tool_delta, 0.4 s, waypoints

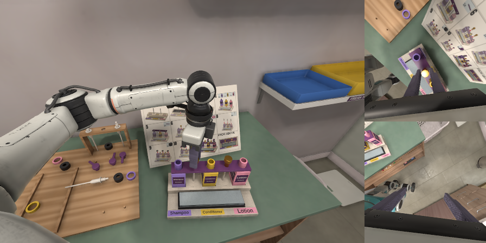R 470 190 -62, 0 100 0, 90 0 -44, 128. L 43 416 328, 0 100 0, 35 0 94, 29. Base. Head 26 38. Camera 577, 0 62 79, 100 0 0

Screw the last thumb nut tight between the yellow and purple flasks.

R500500500 L500500500500500528480 B500500500
